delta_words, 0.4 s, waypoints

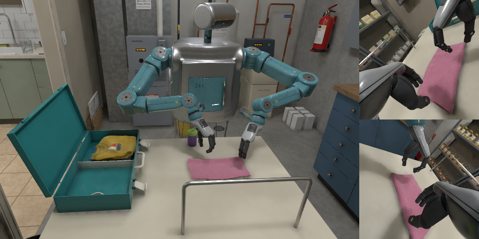R 126 599 924, 1 100 2, 61 1 -79, 37, tips 15 21 125, 21 73 125, 4 73 125. L 292 599 881, -6 100 0, 48 3 88, 37, tips 15 -21 124, 21 -73 126, 4 -73 125. Base. Camera 1477, 1 45 89, 100 -1 0

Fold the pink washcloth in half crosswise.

R right 71 down 1 away 3 tipnear 2 ccw 27 tipleft 3 open 1t500500500i500501500m500500500 L right 1 down 1 near 29 tipnear 2 cw 27 open 1t500500500i500500500m500500500
